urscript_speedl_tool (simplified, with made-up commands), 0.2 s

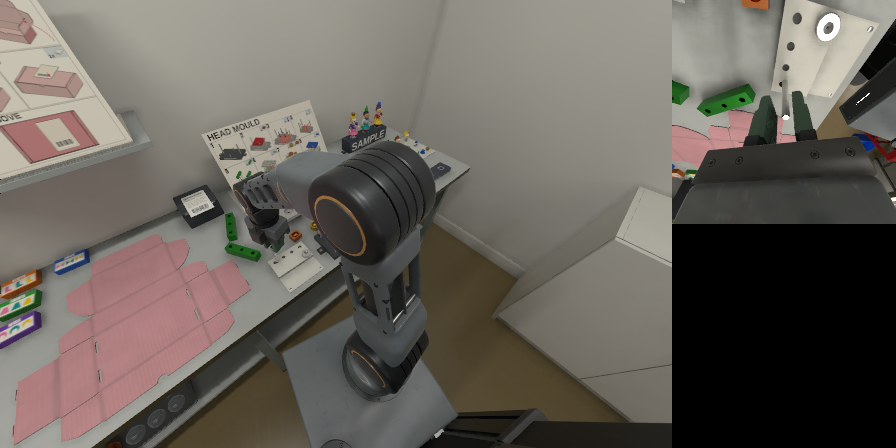R -174 512 371, 0 100 -1, 89 0 -46, 22. Base. Head -27 49. Camera 611, 0 76 65, 100 0 0

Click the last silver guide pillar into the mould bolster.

speedl(in_tool([-0.001, -0.001, 0.053, 0.00, 0.00, 0.00]), a=5)
rq_move(195)
set_base([0.000, 0.000, 0.00])
set_head([0.00, 0.00])
